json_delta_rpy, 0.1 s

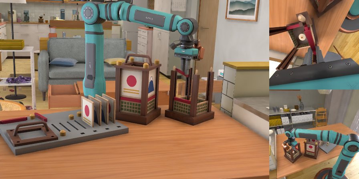R 494 295 215, -1 1 -100, -95 -30 0, 13. Camera 1846 -696 519, -86 45 -24, 46 89 3

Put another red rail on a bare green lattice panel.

{"arm": {"position": {"x": -0.2, "y": -0.1, "z": -4.1}, "rotation": {"roll": 1.2, "pitch": -3.3, "yaw": 0.0}, "grip": 0.11}}
